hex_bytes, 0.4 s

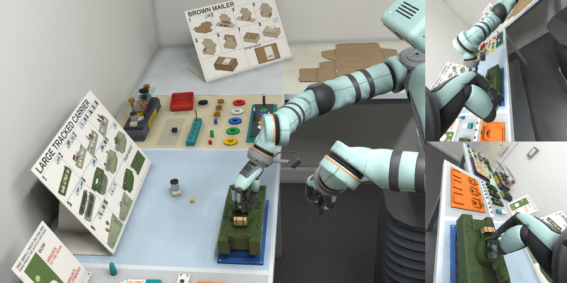R 12 807 1015, -5 100 -3, -83 -6 -55, 0, tips 13 32 104, 14 46 105, 5 37 58. L 164 717 874, 0 100 0, 39 0 -92, 0, tips 17 -37 68, 15 -38 104, 5 -37 63. Base. Camera 919, -4 52 85, 100 9 0

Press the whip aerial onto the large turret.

8057FF83B8047FC847FFA8258B57AE8297407A28018017D7800800800800800800FFF800800800800800800800800800800800800
